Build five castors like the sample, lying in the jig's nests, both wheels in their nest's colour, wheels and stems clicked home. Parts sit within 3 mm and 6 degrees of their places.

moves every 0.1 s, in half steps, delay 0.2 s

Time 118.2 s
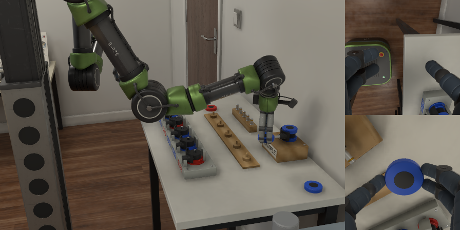C523 R568636535501600500475500403046t500469646i512532647m488533647e478599514 L447634684514599502598486511062t500540645i512461647m488461646e416605599

R352496557500444502500
R352498559500448502500t500501500
R354500559500454502500m500499500
R356502557500460502500i500499500
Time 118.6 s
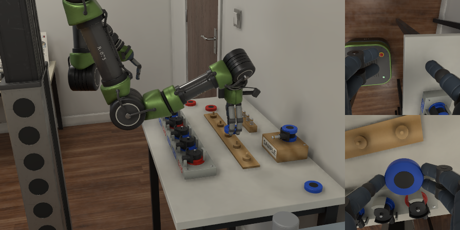C523 R542633545501600500511500401047t500469646i512532647m488533647e462605516 L447634684514599502598486511062t500540645i512461647m488461646e416605599

R373502548500470502500
R402506537500478502500
R439508524502486502500
R469506512
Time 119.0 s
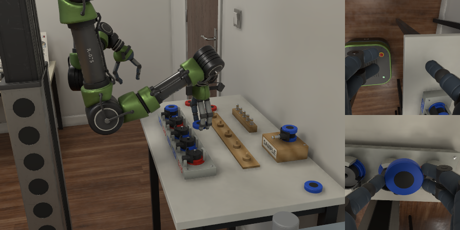C523 R517633556501600500536499407047t500468646i512533647m488533647e445607514 L447634684514599501598486511062t500540645i512461647m488461646e416605599

hold
R498500500500500502500
hold
hold
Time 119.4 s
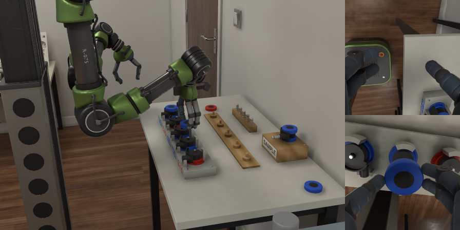C523 R509634559501600500541500409047t500468646i512533647m488533647e440608513 L447634684514599501598486511062t500540645i512461647m488461646e416605599

R498516498
R498534498
R498548498
R498548500
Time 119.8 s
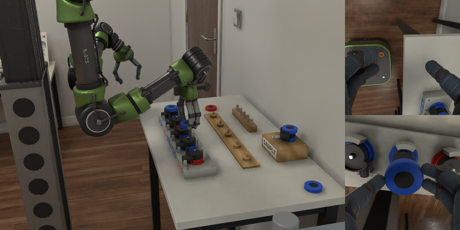C523 R509635559500600500541500409047t500468646i512533647m488533647e441608513 L447634684514599501598486511062t500540645i512461647m488461646e416605599

R498540500
R498530500
R498518498
R498510498
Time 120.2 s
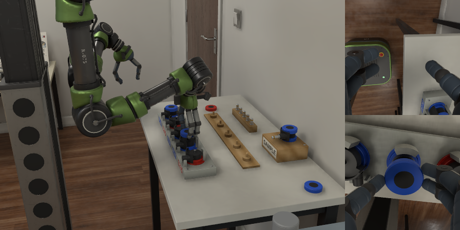C523 R509644559499600500541500409047t500468646i512533647m488533647e438608512 L447634684514599501598486511062t500540645i512461647m488461646e416605599

R498506498
R498506498
R498506498
hold
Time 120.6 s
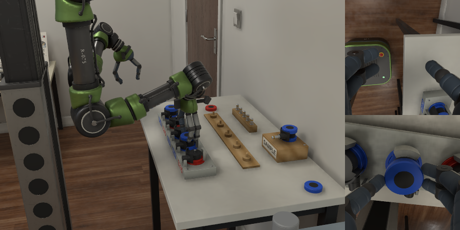C523 R509646559500600500541500409047t500468646i512533647m488533647e438608512 L447634684514599501598486511062t500540645i512461647m488461646e416605599

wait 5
R498500498
hold
hold
R498498498t500501500i500499500m500499500
R498496498t500501500i500500501m500500501
R498494498t500498500i500502500m500502500
R498492498t500497500i500503500m500503500
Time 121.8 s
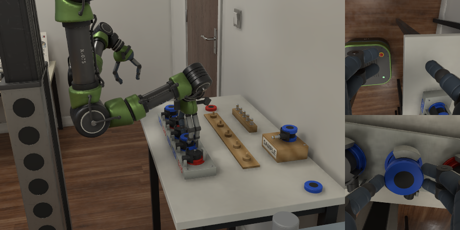C523 R509647559500600500541500409047t500468646i512533647m488533647e437608511 L447634684514599501598486511062t500540645i512461647m488461646e416605599

R500478498t500495500i500504500m500504500
R503464496500502500500t500491500i500508500m500508500
R522460485500506500500i500506500m500505500
R547468470500514500500i500504499
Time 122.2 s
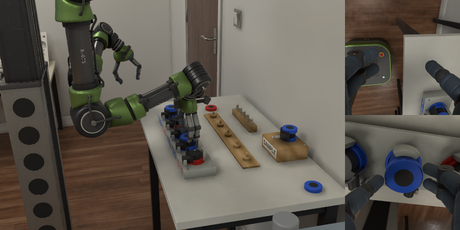C523 R509646559500600500541500409053t500466646i512535647m488536647e438608512 L447634684514599501598486511062t500540645i512461647m488461646e416605599

R580482449500524500500
R606494432500532500500
R623504422500540500500
R629510419500548500500
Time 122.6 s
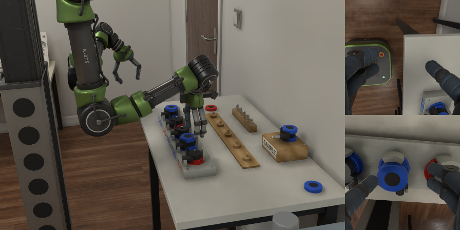C523 R516640554500600500534501406065t500458646i512541647m488540647e443608513 L447634684514599501598486511062t500540645i512461647m488461646e416605599

R629514417498556498500
R629514417498562498500
R629516417498566498500
R629516419500570498500
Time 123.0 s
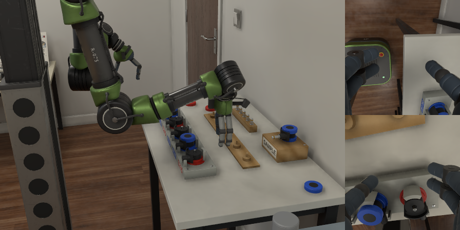C523 R539641540499600501506501400066t500458646i512541647m488541647e457606514 L447634684514599501598486511062t500540645i512461647m488461646e416605599

R629518419498568498500
R629518419498566498500
R629518419498560498500
R629518419499554496500
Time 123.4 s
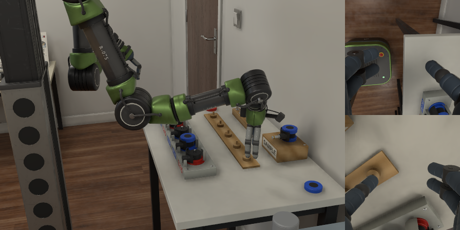C523 R562645525499600501465500406066t500458646i512541647m488541647e471602511 L447634684514599502598486511062t500540645i512461647m488461646e416605599

R625516422499546496500
R618514426498538498500
R595510439498528498500
R569508457498520498500
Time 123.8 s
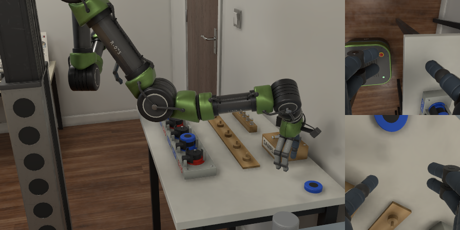C523 R585648510499600501435500424066t500458646i512541647m488541647e489593506 L447634684514599502598486511062t500540645i512461647m488461646e416605599

R535504477
R513500492
hold
hold
